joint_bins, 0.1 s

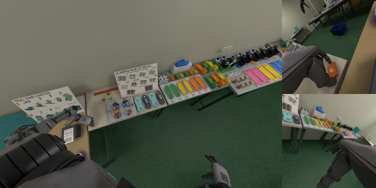R joints -51 58 134 2 -45 57, 296 -373 251, 0 0 -100, 100 0 0, 96, tips 15 -12 123, 26 105 124, 5 106 125, -16 106 122, -40 102 103. L joints -34 49 67 109 -59 -127, 76 514 15, -1 0 -100, -29 96 0, 28, tips 15 -15 125, 23 -74 126, 5 -43 74, -11 -40 66, -27 -38 59. Torso joints 657. Base. Head 32 64. Camera 213 33 949, 37 23 -90, 53 -85 0

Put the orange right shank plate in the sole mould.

128 128 128 128 128 128 255 128 128 128 128 128 128 128 128 128 128 128 128 128 128 128 128 128 128 128 128 129 35 128 128 128 128 128 128 128 128 127 128 128 128 128 128 127 128 128 128 128 128 128
